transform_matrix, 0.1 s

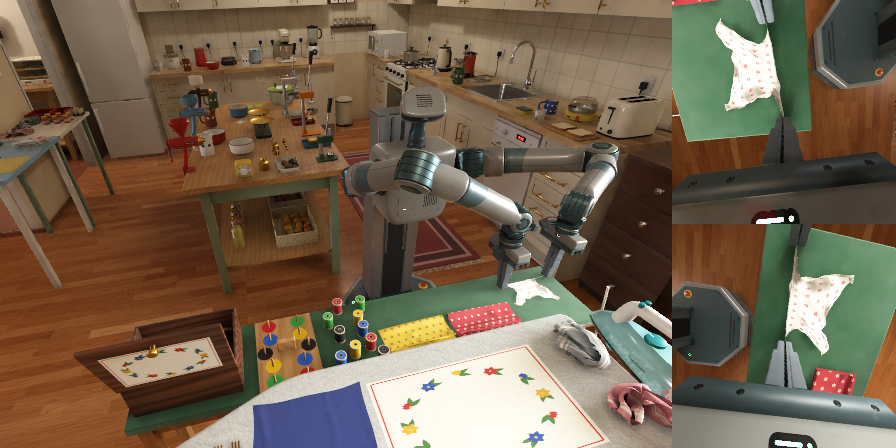R 522 99 817, 1 8 -100, 100 -2 1, 2. L 521 278 817, 0 -8 -100, -100 1 0, 1. Base. Camera 1226 -654 1633, -81 23 -54, 29 96 -3
right matrix: 0.015 1.000 0.007 0.522 0.997 -0.015 0.079 0.099 0.079 0.006 -0.997 0.817; gripper: 0.002
left matrix: -0.009 -1.000 0.003 0.521 -0.997 0.009 -0.083 0.278 0.082 -0.003 -0.997 0.817; gripper: 0.001
base: 0.000 0.000 0.000

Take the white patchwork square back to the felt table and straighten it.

right matrix: 0.015 1.000 0.006 0.516 0.997 -0.016 0.078 0.097 0.078 0.004 -0.997 0.817; gripper: 0.004
left matrix: -0.009 -1.000 0.001 0.516 -0.997 0.009 -0.082 0.280 0.082 -0.002 -0.997 0.817
